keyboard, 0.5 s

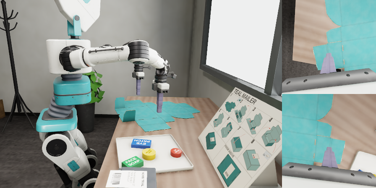R 109 387 1100, -1 100 1, 31 1 -95, 0. L -16 387 1480, -1 100 0, 31 0 -95, 0. Base. Camera 1249, 0 26 97, 100 -1 0

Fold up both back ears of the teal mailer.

R> d72 f50 w7 L> d61 f49 w38
